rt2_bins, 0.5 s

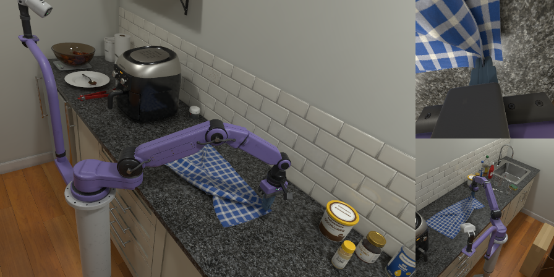R 535 -362 40, 0 0 -100, 98 -18 0, 2. Camera -245 -765 809, 60 60 -53, 77 -62 16

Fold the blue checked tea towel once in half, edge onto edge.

0 127 128 116 129 129 128 255
